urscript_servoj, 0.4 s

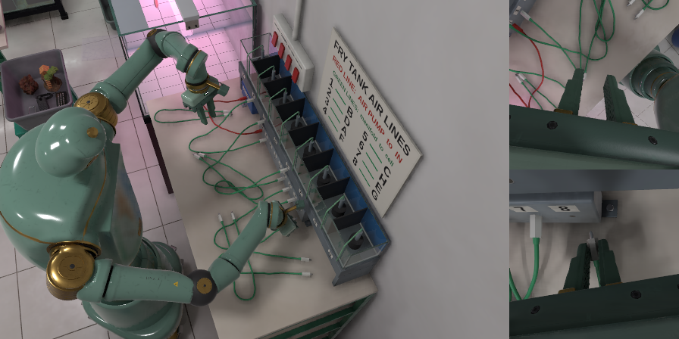R joints 76 9 -80 63 73 -67 46, 649 7 39, 44 27 -85, 49 -87 -2, 12. L joints 103 59 -62 122 157 -135 73, 396 241 321, 13 -13 -98, -70 -71 0, 26. Torso joints 320. Base. Camera 463 -591 1351, 5 52 -85, 100 -7 2
servoj([1.3288, 0.1569, -1.3946, 1.0977, 1.2795, -1.1665, 0.8051]) # right
rq_move(226) # right
servoj([1.8016, 1.0229, -1.0738, 2.1222, 2.7484, -2.3582, 1.2738]) # left
rq_move(194) # left
set_torso([0.320])
set_base([0.000, 0.000, 0.0000])

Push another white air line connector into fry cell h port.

servoj([1.4300, 0.2338, -1.3416, 1.2351, 1.3963, -1.3430, 0.9018]) # right
rq_move(254) # right
servoj([1.8046, 1.0203, -1.0754, 2.1222, 2.7497, -2.3579, 1.2770]) # left
set_base([0.000, 0.000, -0.0001])
